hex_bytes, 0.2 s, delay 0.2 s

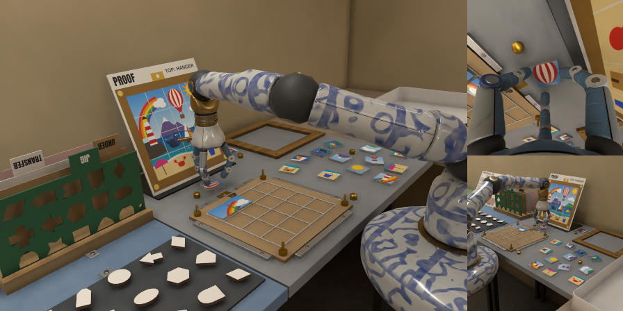R -88 465 1015, 0 100 0, 25 0 97, 52, tips 0 -34 146, 29 17 146, -29 17 146. Base. Camera 1321, -2 37 93, 100 6 0

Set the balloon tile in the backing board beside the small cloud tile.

8027FE8278008008009FE800800800800800800800800800800800800
